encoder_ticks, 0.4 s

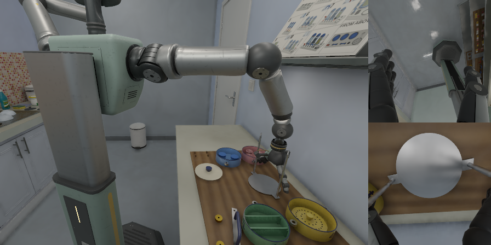R joints 46 99 -91 81 -45 13 53, 232 -719 875, 1 0 -100, 91 41 1, 126, tips 0 -102 125, 23 103 128, 0 103 129, -23 101 130. L joints -8 140 22 113 -74 48 -136, 429 360 1304, 0 0 -100, 0 -100 0, 126, tips 0 76 145, 23 -74 147, 0 -74 147, -23 -74 147. Torso joints 837. Base. Camera -500 -547 1367, 88 31 -35, 34 -94 2
2570,3178,1007,2972,1533,2191,2653,126,0,-102,125,23,103,128,0,103,129,-23,101,130,1955,3639,2302,3330,1211,2593,502,126,0,76,145,23,-74,147,0,-74,147,-23,-74,147,837,0,0,2048

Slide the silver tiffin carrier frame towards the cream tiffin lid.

2577,3261,948,3176,1595,2096,2762,126,0,-103,125,23,103,128,0,103,129,-23,102,129,1954,3639,2302,3330,1211,2592,502,126,0,76,145,23,-74,147,0,-74,147,-23,-74,147,838,0,0,2048
